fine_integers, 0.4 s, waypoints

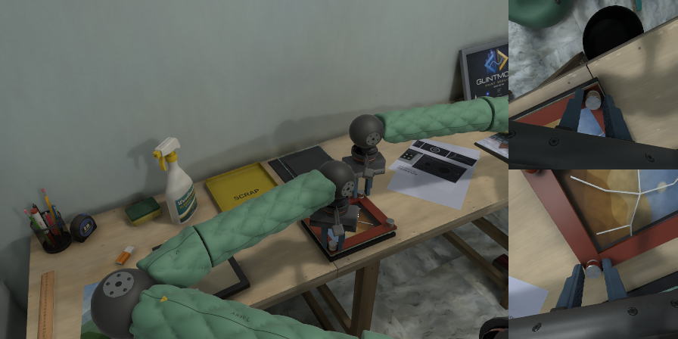R 686 -43 53, 0 0 -100, 30 95 0, 27. L 558 139 53, 0 0 -100, 67 74 0, 28. Camera -35 563 844, 75 -29 -60, -42 -90 -9
68561,-4285,5328,-4741,-31046,52,2708,55802,13939,5321,-11248,-29294,-20,2793

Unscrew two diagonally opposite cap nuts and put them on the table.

68562,-4283,5328,-10130,-29737,38,8,55816,13901,5352,-16220,-26875,-8,0
